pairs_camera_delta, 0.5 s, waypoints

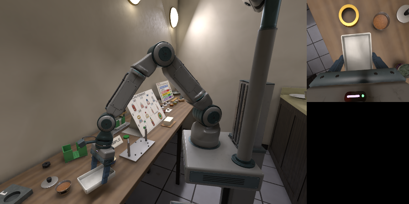R -225 299 594, -18 98 6, -73 -17 66, 83. Base. Camera 516, -1 -96 -27

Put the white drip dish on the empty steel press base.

position x=+38 y=-188 z=+1 rotation rx=-0.1 ry=-3.1 rz=-0.9 grip=-7
